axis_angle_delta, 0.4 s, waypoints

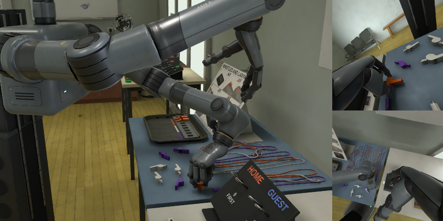R 589 -138 385, -62 24 -74, 78 15 -61, 96, tips 17 -13 122, 29 106 123, 6 107 125, -18 107 121. L 524 -26 27, -3 -3 -100, 71 71 -4, 6, tips 16 -31 123, 25 -63 125, 6 -44 67, -13 -41 59. Base. Camera 597 -975 558, -18 94 -30, 98 18 -1

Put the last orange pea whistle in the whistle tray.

right position: 0.0 0.0 0.1; rotation: -0.38 -0.72 -0.57 0.3; thumb: 0.0 0.0 0.0; index: 0.0 0.0 0.0; middle: 0.0 0.0 0.0; ring: 0.0 0.0 0.0
left position: -3.2 6.1 2.1; rotation: 0.00 0.02 1.00 14.3; gripper: 0.0; thumb: 0.2 -0.7 -0.1; index: 0.0 0.5 -0.2; middle: 0.0 -0.1 -0.2; ring: 0.0 0.0 -0.1
base: 0.0 0.0 0.0
